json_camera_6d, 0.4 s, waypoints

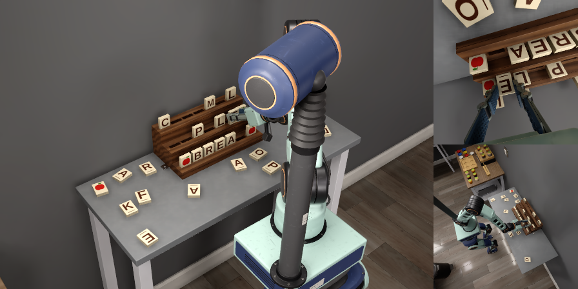R 71 -105 1941, -51 -1 86, -80 38 -47, 39. Base. Camera 1245, 0 -78 -62
{"arm": {"position": [0.071, -0.105, 1.941], "rotation": [0.323, 0.925, 0.201, -0.797, 0.381, -0.469], "gripper": 0.039}, "base": [0.000, 0.000, 0.000]}

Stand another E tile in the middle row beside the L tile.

{"arm": {"position": [0.071, -0.104, 1.943], "rotation": [0.323, 0.926, 0.194, -0.797, 0.377, -0.472], "gripper": 0.053}, "base": [0.000, 0.000, 0.000]}
